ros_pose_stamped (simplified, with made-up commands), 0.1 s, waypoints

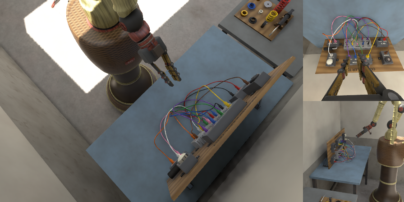R 474 75 355, 74 16 -66, -22 98 0, 24. Base. Camera 679 -134 1046, -25 12 -96, 55 83 -4
pose: {position: {x: 0.4740, y: 0.0748, z: 0.3547}, orientation: {x: -0.100, y: 0.905, z: 0.044, w: 0.411}}
gripper: {position: 0.0236}
base: {forward: 0.0000, left: 0.0000, turn_left: 0.000}

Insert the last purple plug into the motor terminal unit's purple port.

finished: true
